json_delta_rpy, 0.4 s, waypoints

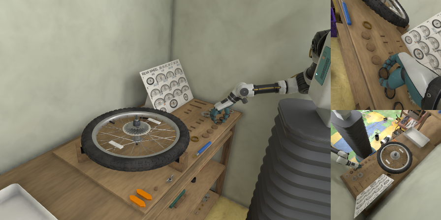R 358 -421 815, 1 1 -100, 94 34 1, 35, tips 15 22 124, 24 72 125, 5 73 125, -10 40 63, -21 39 57. Base. Camera 359 828 1477, 23 -86 -45, -96 -27 4

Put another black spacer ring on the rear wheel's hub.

{"arm": {"position": {"x": 26.0, "y": 2.8, "z": 44.3}, "rotation": {"roll": 0.0, "pitch": -0.1, "yaw": -2.8}, "grip": 0.21, "thumb": {"thumb_x": 1.0, "thumb_y": 17.1, "thumb_z": -4.1}, "index": {"index_x": -1.2, "index_y": -9.6, "index_z": -2.2}, "middle": {"middle_x": 0.0, "middle_y": -9.5, "middle_z": -2.5}, "ring": {"ring_x": 0.1, "ring_y": -0.1, "ring_z": -4.0}, "little": {"little_x": 0.3, "little_y": 0.1, "little_z": -3.6}}}
